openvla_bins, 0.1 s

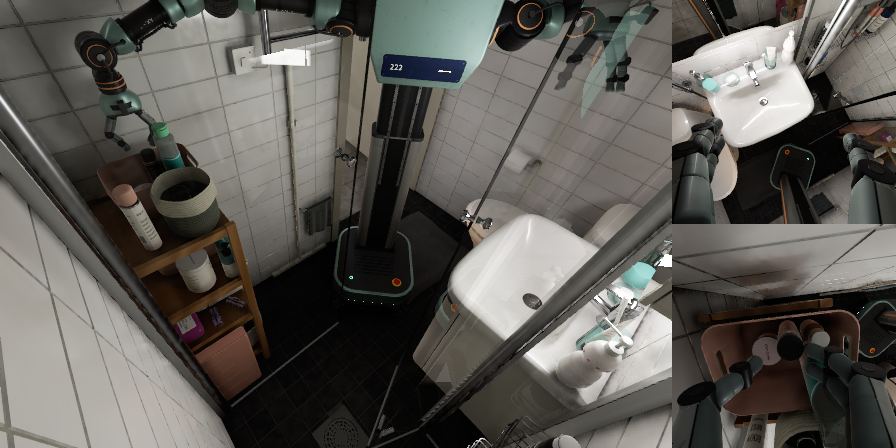R -550 -228 884, -5 69 72, 81 -40 43, 47, tips 0 -32 145, 12 32 147, -12 31 147. L 555 -305 694, -2 93 37, -98 6 -21, 126, tips 0 75 145, 12 -74 147, -12 -74 147. Camera 1637, 5 -69 -73

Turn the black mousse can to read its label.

121 129 118 117 124 135 95 128 128 128 128 128 128 128 128 128 128 128 128 128 128 128 255 128 128 128 128 128 128 128 128 128
